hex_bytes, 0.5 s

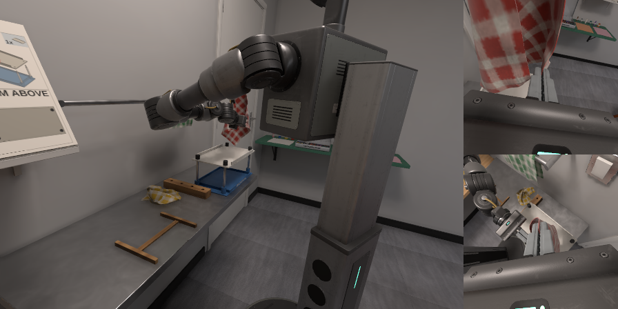R 35 -18 1253, -60 73 -33, -47 2 88, 2. L 62 175 1187, 39 34 85, 90 3 -43, 2. Base. Camera 487, 2 28 96, 100 -7 0

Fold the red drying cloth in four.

7C77BB7EF538795AFAF9180381D6E783272A84AF92800800800
